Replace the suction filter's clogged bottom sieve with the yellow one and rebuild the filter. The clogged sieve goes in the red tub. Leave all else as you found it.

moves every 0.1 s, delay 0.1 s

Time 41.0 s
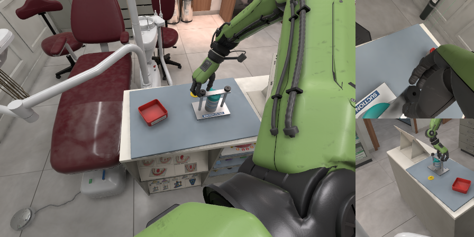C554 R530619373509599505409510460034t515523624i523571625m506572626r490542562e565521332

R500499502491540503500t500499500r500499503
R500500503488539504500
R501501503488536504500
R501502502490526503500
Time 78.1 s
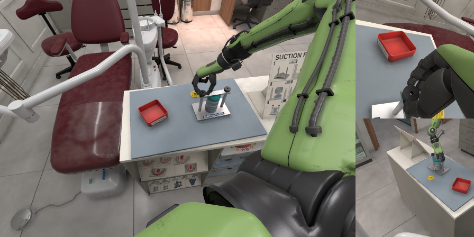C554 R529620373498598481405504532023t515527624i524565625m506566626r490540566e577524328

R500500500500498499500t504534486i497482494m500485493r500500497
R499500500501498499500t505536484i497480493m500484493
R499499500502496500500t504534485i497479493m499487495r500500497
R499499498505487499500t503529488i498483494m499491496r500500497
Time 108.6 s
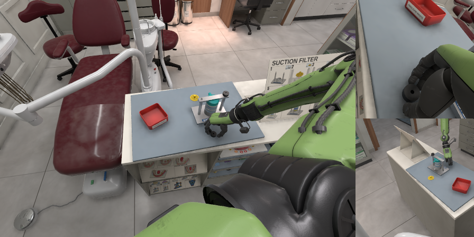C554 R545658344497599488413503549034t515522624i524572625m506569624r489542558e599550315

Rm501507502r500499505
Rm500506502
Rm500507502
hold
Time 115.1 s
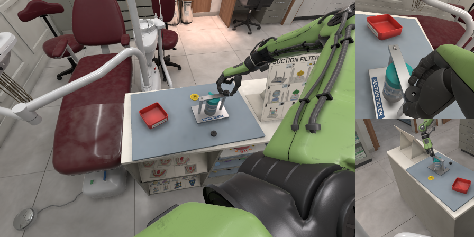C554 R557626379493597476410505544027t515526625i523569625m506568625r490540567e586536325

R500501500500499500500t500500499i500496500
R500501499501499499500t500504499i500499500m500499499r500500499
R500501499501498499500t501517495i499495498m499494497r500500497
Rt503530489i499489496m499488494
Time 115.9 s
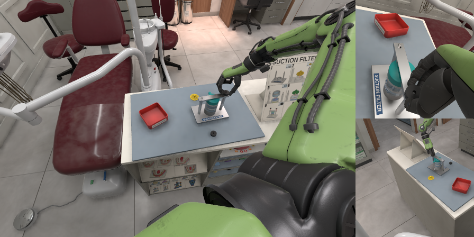C554 R558626379499598480405505532018t515531623i524564624m505564624r490540563e584535326

R497499498509466497500t503533485i497485495m501485494r500500497
R498500497506465497500t501529488i498488496m501488495
R499500497505466498500t499524491i499491497m501491496r500501497
R499500498504466500500t498517495i499494499m501494498
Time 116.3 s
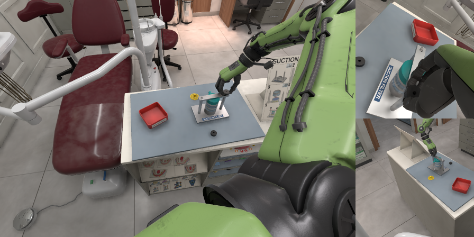C554 R558625379509599495402508484018t517531624i523564624m505563624r490540559e576534331

R499500498504467502500t497514496i499496499m501496498
R500501498505471505500t498512497i499497500m501496499r500501499
R501501498505480506500t498511497m501497499
R500500499503490504500t499514496i499497499m501496498r500502499
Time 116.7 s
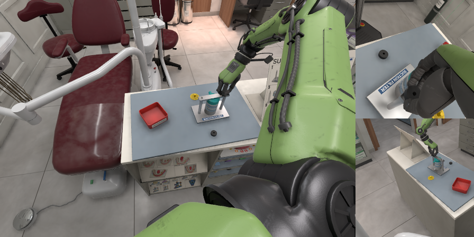C554 R558625379505600506419507441020t516529624i524564624m506564625r490541557e569535335

R499501499501497501500t499516496i499496499m500495498
R499501499
Rt500518494i499494498m500493497
R499500499t500510497i499496499m500496498
Rt500501500i500499500m500499500
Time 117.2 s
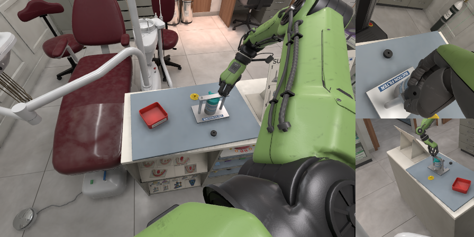C554 R558625379501600509425506435020t515529624i523564625m506564625r490543556e569536335

R499499499498506498500t500498500i500501500m500501500
R498496500495516495500t500497500i500503500m500503500
R498496501494525494500t500497500i500504500m500504500
R499497501495531496500t501495499i500505500m500505500r500499502
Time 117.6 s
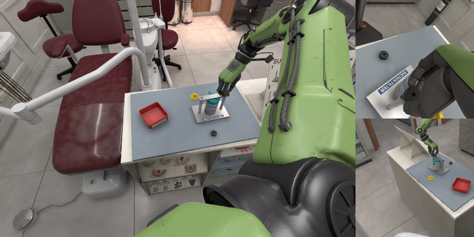C554 R558624378508600501413508452027t515525625i523567625m506567625r490543556e570534334

R500499500496533499500m500504500r500498506
R501499500496532501500t500498500i500503501m500503500r500497507
R501500501494533502500r500498506
R500500502492534502500r500499504
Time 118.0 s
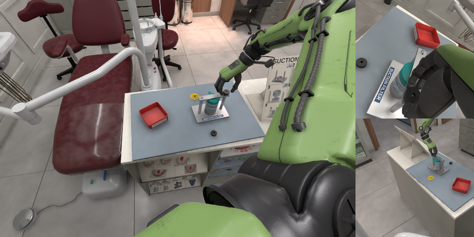C554 R558624379506599489400506500035t515522624i524571626m506571625r490540563e579534329

R500501502491533503500r500500503
R501502501491530503500
R502503501492523502500
R500502501496511501500
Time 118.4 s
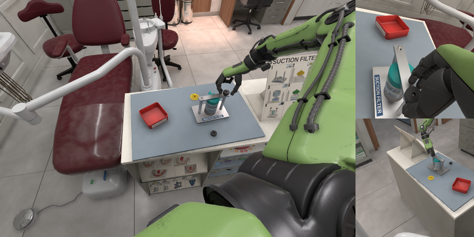C554 R558625379495597477408505539035t515522624i524571626m506572625r490540565e585535326

hold
hold
R500500500
Rt500505500i500494500m500495500
hold
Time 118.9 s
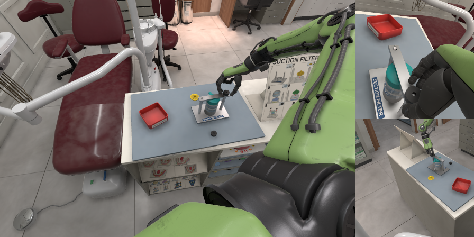C554 R557626379494597476410505544035t515522624i524571626m506572625r490540566e586536325

R500501500t500505500i500494500
R500501500500499500500t500504500m500496500
Rt501510498i499494499m500495499
R500501500501499500500t502524492i498487496m500489496r500500497
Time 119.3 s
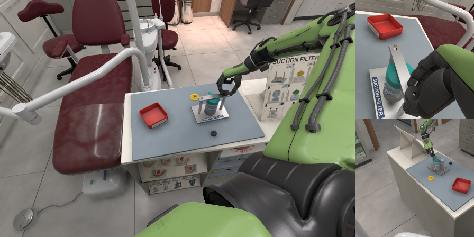C554 R558626379494597476410505543023t515527624i524565626m506566625r490540566e586536325

R500501500501498499500t503532486i498483493m499485493
R500500500501498499500t502527489i498487495m499488495r500500497
R499500500502494499500t501524491r500500497
R499500499505485498500t501522493i498489497m500490497
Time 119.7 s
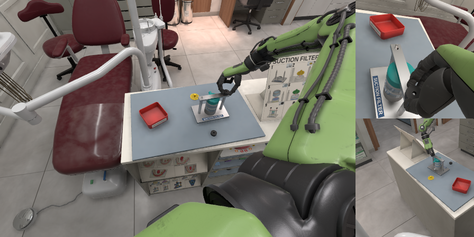C554 R558625379495597477409505540018t516530624i523562625m506564624r490540562e585535326

R499500499508476497500t500518495i499491498m500492498r500500497
R498500498509469496500t499511497i500494499m500495499r500501497
R498500498509466497500t499510497i500495498m500496499
R499500498507466497500t499509498i500496499r500501498
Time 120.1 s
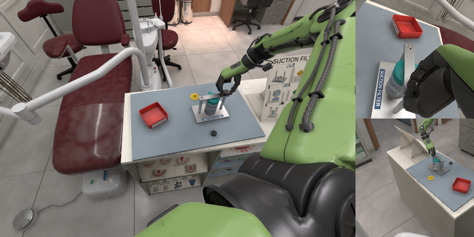C554 R557625379506599489400506503019t516529624i524562625m506564625r490541559e579534330

R500500498505466498500t498507498i500498499m501498499r500501498
R500501499504466500500t498505499i499498500
R500501499504468503500t498504499i499499500m500499500r500501501
R501501499505472506500r500500502
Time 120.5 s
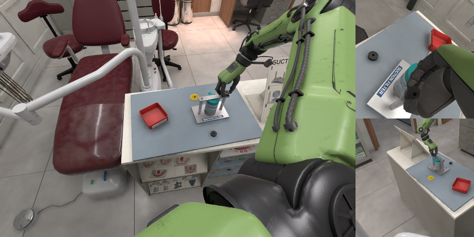C554 R558626378509600502412509454020t515528625i524562625m507564625r490542556e570535335

R501501500505480506500
R500501500503490503500r500499502
hold
hold
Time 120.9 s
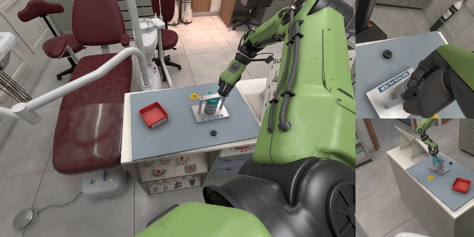C554 R558625379501600509425506434021t515528625i523562625m506565625r490542559e569536335

Rt499504499
R499500501499503499500t500501500i500499500m500499500
R499498501496513496500t500499500i500501500m500501500
R498496502494523494500t500498500i500502500m500502500
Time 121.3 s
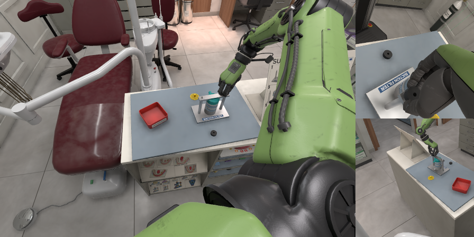C554 R558625378504600506420507440022t515527625i523563626m506565626r490541560e569535335

R498496501494529495500t500497500i500504500m500504500
R500498501496532498500t500496500i500504500m500504500
R501500501496533500500t500495500i500508500m500505500r500499502
R501500500495533502500t500497500i500506500r500499504
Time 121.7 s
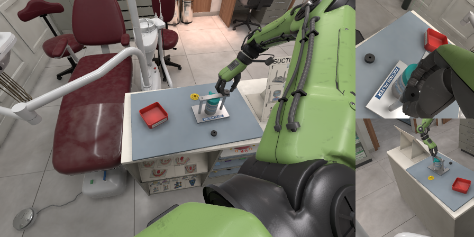C554 R558624379508599494402507482031t515523625i523568626m506570625r490541560e576534331

R500500501493533502500r500499505
R500500502491534503500r500500504
R501502502490532503500
R501503501491527503500
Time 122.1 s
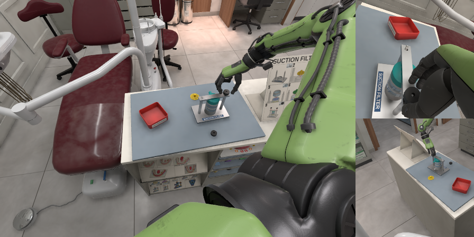C554 R557624379499598481404504526036t515521625i523572626m506572625r490540565e583534327

R500502501495515502500r500500501
R500501500499505500500
hold
hold
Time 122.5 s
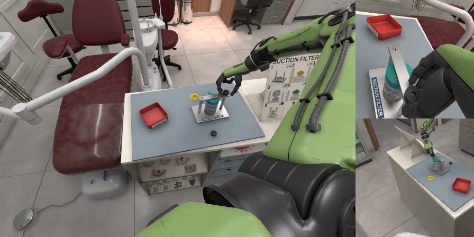C554 R557626379493597476410505544036t515521625i523572626m506572625r490540566e586536325

Rt500505500i500495500m500496500
R500501500500499500500t500506500m500495500
Rt500506500i500494500m500495500
R499500500500499500500t500503500i500498500m500498500
